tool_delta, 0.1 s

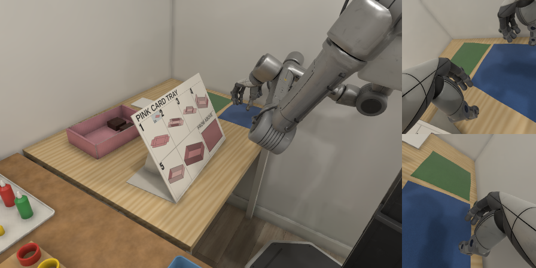R 347 538 1211, 1 100 -1, -65 1 76, 46, tips 14 20 134, 25 82 135, 6 82 135, -11 83 131. L 226 503 1042, 0 100 -1, 50 -1 -87, 44, tips 14 -23 134, 25 -83 135, 6 -84 135, -11 -84 131. Base. Camera 630, 4 54 84, 100 -7 0

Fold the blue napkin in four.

R505535485499500494497t500502500i500498500m500500500r500498500 L498469497501500493501t499502500i500501500m500501500r500502500 B500500500
